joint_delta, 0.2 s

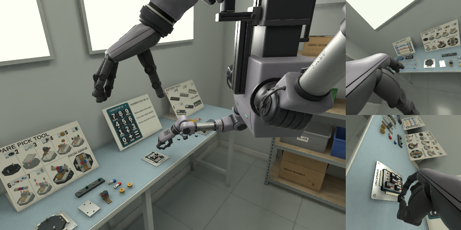R joints -16 25 108 18 -43 -18, 433 -399 50, 23 -26 -94, 91 39 12, 5, tips 15 32 108, 22 58 110, 5 45 63, -12 42 56, -28 39 52. L joints 12 142 108 -45 52 -166, 411 317 631, 0 0 -100, -100 0 0, 96, tips 15 12 123, 26 -105 124, 5 -106 125, -16 -106 122, -40 -102 103. Torso joints 609. Base. Camera 306 742 759, 5 -92 -39, -100 -4 -3

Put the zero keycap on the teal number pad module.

R567459483611434320495t502507497i499493496m500499500r500501500l500501499 L500499500500500500500 B500500500
